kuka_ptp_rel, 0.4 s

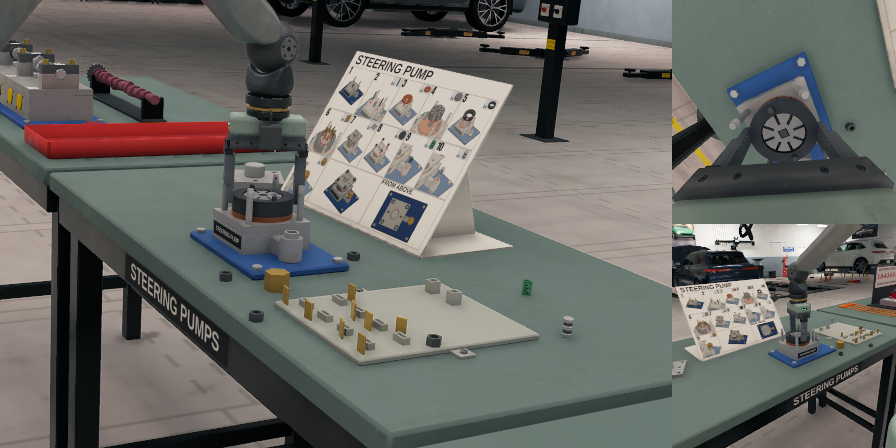R joints 12 32 21 101 -14 50 -55, 561 33 79, 0 0 -100, 94 -34 0, 92. Torso joints 516. Base. Camera -196 -1389 460, 51 82 -25, 86 -51 7

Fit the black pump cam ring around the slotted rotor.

PTP_REL {A1 -0.13, A2 0.31, A3 -0.08, A4 -0.11, A5 -0.11, A6 -0.16, A7 0.11}
GRIP(106.5)
